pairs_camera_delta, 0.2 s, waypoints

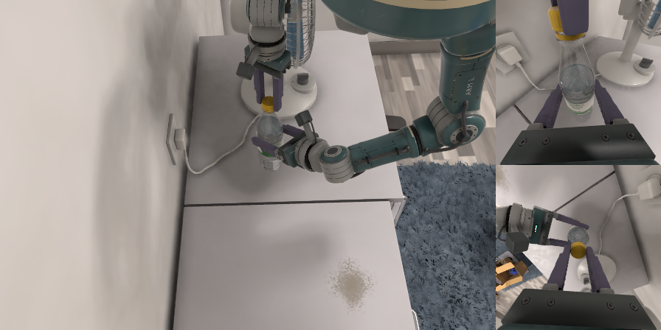R 44 -133 977, 6 58 81, -82 -44 37, 30. L 46 -71 1073, -54 -30 78, 78 -53 33, 56. Camera 1813, -6 -58 -82

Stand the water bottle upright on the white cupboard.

R: position x=+0 y=+0 z=+1 rotation rx=+2.1 ry=+16.4 rz=+23.2 grip=-30 | L: position x=+0 y=+0 z=-2 rotation rx=+0.4 ry=+0.0 rz=-0.2 grip=-6
